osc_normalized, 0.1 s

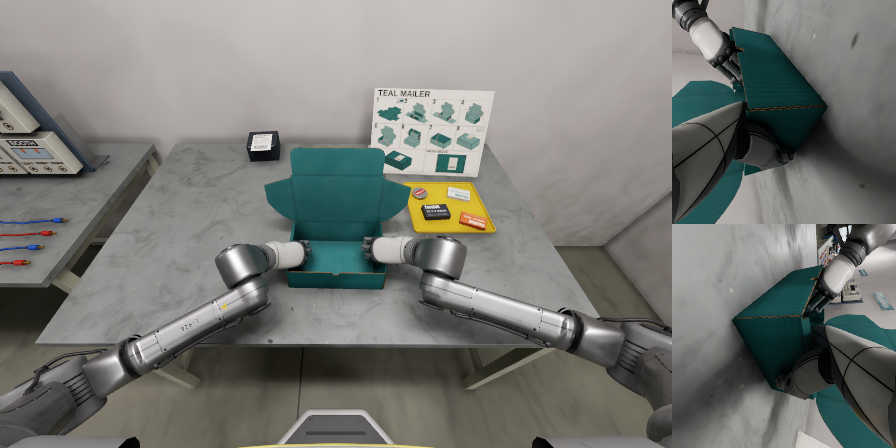R 577 -136 43, 69 -9 -72, 7 100 -6, 13, tips 19 50 132, 25 81 135, 7 78 135, -11 76 130. L 575 132 27, 68 18 -71, -16 98 10, 4, tips 19 -51 134, 24 -71 134, 7 -72 135, -11 -73 131. Base. Head 0 49. Camera 130 -2 670, 65 0 -76, 0 -100 0

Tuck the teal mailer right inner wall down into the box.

[-0.001, -0.004, -0.015, 0.000, 0.000, 0.000, 1.00, 0.000, 0.000, 0.000, 0.000, 0.000, 0.000, 0.000, 0.000, 0.000, 0.000, 0.003, 0.008, 0.000, 0.000, 0.000, 0.000, 0.000, 0.000, 1.00, 0.000, 0.000, 0.000, 0.000, 0.000, 0.000, 0.000, 0.000, 0.000, 0.000, 0.000, 0.000, 0.000, 0.000, 0.000, 0.000, 0.000]
